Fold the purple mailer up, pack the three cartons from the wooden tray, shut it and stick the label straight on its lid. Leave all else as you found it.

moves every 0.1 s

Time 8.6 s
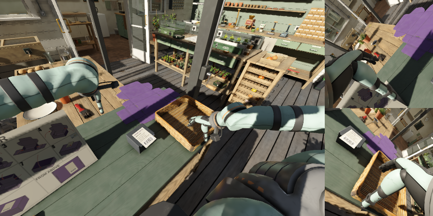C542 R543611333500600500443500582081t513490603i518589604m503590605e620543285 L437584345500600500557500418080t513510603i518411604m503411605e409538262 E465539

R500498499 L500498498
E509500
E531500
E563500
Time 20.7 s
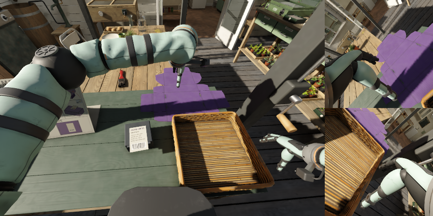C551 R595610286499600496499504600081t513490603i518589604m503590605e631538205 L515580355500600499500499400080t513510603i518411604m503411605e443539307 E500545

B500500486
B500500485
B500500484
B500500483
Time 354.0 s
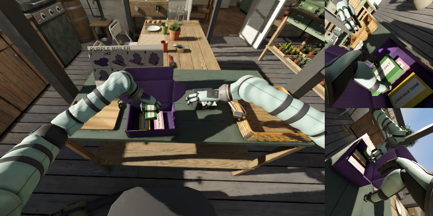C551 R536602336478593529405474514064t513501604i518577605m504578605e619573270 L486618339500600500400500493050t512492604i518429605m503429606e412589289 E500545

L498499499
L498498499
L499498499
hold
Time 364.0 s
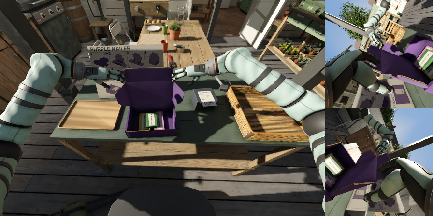C551 R520584352459586531409459496063t513501604i518577605m504577605e606567288 L450583349537586534409541495064t513499605i518423605m503422605e388584273 E500545

R505494501487506512500 L495494501489494487500
R506495502487506512500 L494494501488495487500
R506495502487505511500 L494494501488495487500
R506495502487505511500 L494495501488494488500
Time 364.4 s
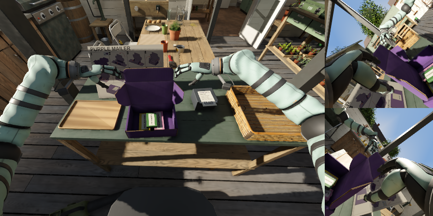C551 R522581353446583517418444513063t513501604i518577605m504577605e606570287 L448581349552582523420556479064t513499605i518423605m503422605e388585272 E500545

R506494501488505511500 L495495501489494488500
R506495501488506512500 L495495501489495488500
R505496501487506512500 L495495501488495487500
R505496502487505511500 L495496502488495487500
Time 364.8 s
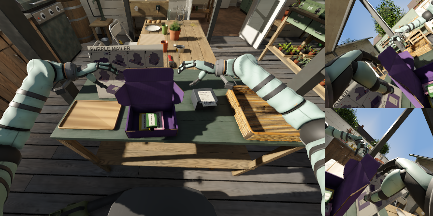C551 R524580354434574507431435532063t513501604i518577605m504577605e607574285 L446579350565575513434565462064t513499605i518423605m503422605e388587271 E500545

R505496504488505511500e494514498 L496497504489495488500
R504496511492504508500e487516503 L496496511492496492500
R503496517495502505500e482511510 L496495516496497495500
R501498512 L498497512
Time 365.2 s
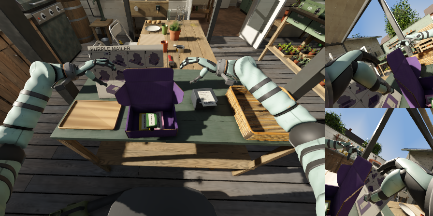C551 R525578358426567501440433543063t513501604i518577605m504577605e603579286 L444578354574567509445567451064t513499605i518423605m503422605e390587273 E500545

R500498504
L500498498500500500500
hold
hold
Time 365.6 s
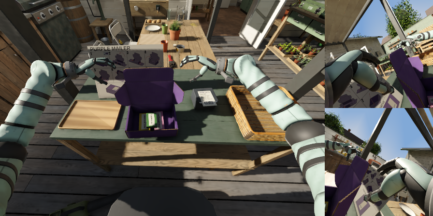C551 R526578360425566501441433544063t513501604i518577605m504577605e602579286 L444578356575566509446568450064t513499605i518423605m503422605e390587273 E500545

R500499499
hold
hold
R500499499
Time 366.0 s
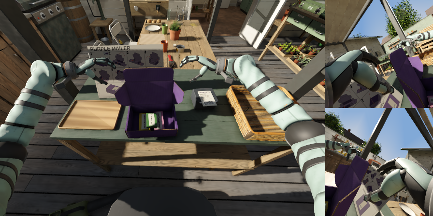C551 R525578360425566501441433544063t513501604i518577605m504577605e602579286 L444578356575566509446568450064t513499605i518423605m503422605e390587273 E500545

hold
hold
hold
R489499496 L512499497501500500500
R477499493501500501500 L524499496501501500500
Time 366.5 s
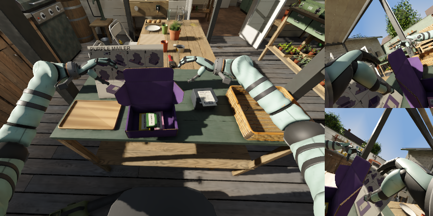C551 R522578359425566501441432544063t513501604i518577605m504577605e601579287 L447578355575566509446568451064t513499605i518423605m503422605e391587273 E500545

R471499494 L529499497
R470500496501499500500 L530499499
R473501498502497499500 L529501500502502501500
R476501498503495498500 L525501500504504502500
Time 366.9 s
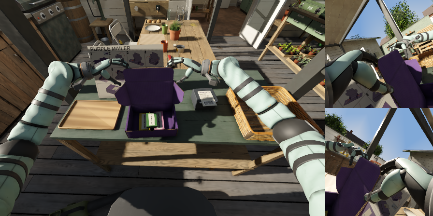C551 R510579358425566500439432541063t513501604i518577605m504577605e595581290 L460579355574567508444568454064t513499605i518423605m503422605e395589276 E500545

R478502498504494498500 L523502500504506502500
R480502497506493498500 L520502500505507502500
R487502496509491497500 L513502498508509504500
R495501494512490497500 L506501495512511504500
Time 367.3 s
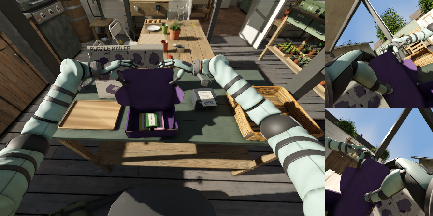C551 R502581357428569498433430525063t513501604i518577605m504577605e588581293 L467580355572570506435569468064t513499605i518423605m503422605e401589281 E500545

R499499489515492498500 L503500489515509503500
R501499484516495499500 L502499484516505502500
R501500481517496500500e507510491 L501500480517504502500
R501501481518496500500 L502501480518504502500
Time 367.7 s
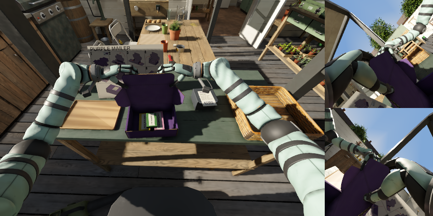C551 R503581351429569510431428502064t514501604i518578605m504577605e589585291 L467581349570569518431572492064t514499605i517422605m503422605e401593278 E500545

R501502483518496500500 L502502483518504503500
R501502485518497499500t498500500 L502502486518503503500t499500499i501500500
R500502486518498499500 L502502487518502503500t498499499
R500503487518498499500t497500500 L502503487518502503500
